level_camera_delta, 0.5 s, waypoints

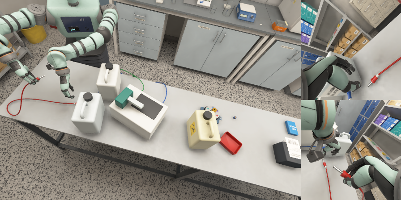R -515 650 485, 18 98 10, 54 -2 -84, 10, tips 13 29 105, 21 51 105, 6 52 105. L -358 735 472, 21 98 3, -14 -1 99, 29, tips 13 -19 104, 20 -59 106, 5 -60 105. Base. Camera 853, 9 85 52, 99 -11 0

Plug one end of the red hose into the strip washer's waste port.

R500500500500500500490t503514496i498491497m500494497 L498567497500500500499t500500500i500500500m500500500 B500500500
